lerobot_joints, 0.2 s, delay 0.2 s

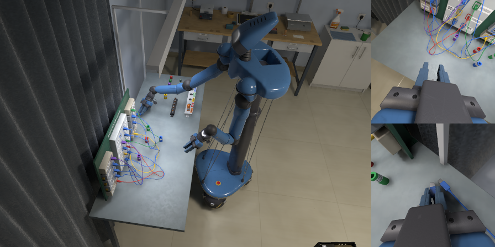R joints 23 40 36 48 -61 -77, 722 -327 34, 56 47 -69, 61 -79 -5, 15. L joints 23 -4 144 15 -97 -14, 464 311 253, 71 1 -71, 1 -100 -1, 26. Torso joints 690. Base. Camera 766 1453 1686, -17 -68 -71, -98 20 5
{"right_j1.pos": 22.6, "right_j2.pos": 39.8, "right_j3.pos": 36.5, "right_j4.pos": 47.8, "right_j5.pos": -60.7, "right_j6.pos": -77.4, "right_grip.pos": 16, "left_j1.pos": 22.6, "left_j2.pos": -3.8, "left_j3.pos": 144.1, "left_j4.pos": 15.5, "left_j5.pos": -97.1, "left_j6.pos": -14.4, "left_grip.pos": 27, "t1.pos": 690.5, "forward.pos": 0.0, "left.pos": 0.0, "turn_left.pos": 0.0}

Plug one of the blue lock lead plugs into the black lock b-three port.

{"right_j1.pos": 27.6, "right_j2.pos": 37.9, "right_j3.pos": 52.4, "right_j4.pos": 56.5, "right_j5.pos": -81.1, "right_j6.pos": -69.7, "right_grip.pos": 0, "left_j1.pos": 22.6, "left_j2.pos": -3.8, "left_j3.pos": 144.1, "left_j4.pos": 15.5, "left_j5.pos": -97.1, "left_j6.pos": -14.4, "left_grip.pos": 27, "t1.pos": 690.5, "forward.pos": -0.1, "left.pos": 0.1, "turn_left.pos": 0.0}
